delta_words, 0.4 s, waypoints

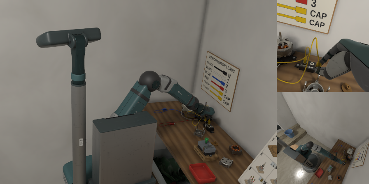R 463 832 1560, 7 86 51, 99 -14 9, 1, tips 16 36 124, 16 59 125, 6 45 62. Base. Camera 943, 3 40 91, 100 -7 0

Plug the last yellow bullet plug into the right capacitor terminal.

R right 28 up 10 near 3 tipaway 10 cw 11 tipleft 7 close 1t501512495i502487495m500500499
